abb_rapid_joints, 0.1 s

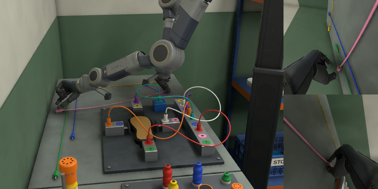R joints -19 57 -129 58 64 -93 132, 330 -94 13, -26 -44 -86, 75 -65 10, 3, tips 10 34 123, 16 60 125, 7 45 64, -10 43 56, -22 42 52. L joints 30 31 -49 39 -5 -1 -26, 665 285 36, 57 48 -66, -71 70 -10, 11, tips 15 -28 124, 15 -66 126, 7 -44 74, -10 -40 66, -21 -39 59. Torso joints 760. Base. Camera -140 1314 593, 36 -85 -38, -92 -39 0
T_ROB_R: MoveAbsJ [-18.6,56.6,-129.4,58.2,64.4,-92.9,132.3], vmax, fine, tool0;
T_ROB_R: g_MoveTo 3.4;
T_ROB_R: Set_thumb [10.4,33.9,123.2];
T_ROB_R: Set_index [15.7,59.9,124.6];
T_ROB_R: Set_middle [6.8,44.8,63.7];
T_ROB_R: Set_ring [-10.3,42.9,56.3];
T_ROB_R: Set_little [-22.2,41.6,51.6];
T_ROB_L: MoveAbsJ [29.8,30.8,-49.5,39.2,-5.3,-1.0,-25.6], vmax, fine, tool0;
T_ROB_L: g_MoveTo 11.5;
T_ROB_L: Set_thumb [14.8,-28.2,124.1];
T_ROB_L: Set_index [15.1,-65.6,125.8];
T_ROB_L: Set_middle [6.6,-43.8,73.9];
T_ROB_L: Set_ring [-10.2,-40.4,65.8];
T_ROB_L: Set_little [-21.2,-39.2,59.2];
Set_torso [759.8];
Set_base [0.0,0.0,0.0];

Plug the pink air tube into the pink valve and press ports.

T_ROB_R: MoveAbsJ [-20.1,56.8,-128.1,56.1,66.5,-95.5,128.8], vmax, fine, tool0;
T_ROB_R: g_MoveTo 8.4;
T_ROB_R: Set_thumb [12.5,30.4,123.4];
T_ROB_R: Set_index [15.8,62.2,124.7];
T_ROB_R: Set_middle [6.8,44.8,63.8];
T_ROB_R: Set_ring [-10.5,42.5,56.2];
T_ROB_R: Set_little [-21.8,42.0,51.6];
T_ROB_L: MoveAbsJ [30.0,30.8,-49.7,39.4,-5.3,-1.0,-25.5], vmax, fine, tool0;
T_ROB_L: g_MoveTo 11.9;
T_ROB_L: Set_thumb [14.8,-28.0,124.1];
T_ROB_L: Set_index [14.9,-65.8,125.3];
T_ROB_L: Set_middle [6.5,-43.8,74.0];
T_ROB_L: Set_ring [-10.4,-40.6,65.2];
T_ROB_L: Set_little [-21.5,-39.3,58.9];
Set_base [-0.1,0.0,0.0];
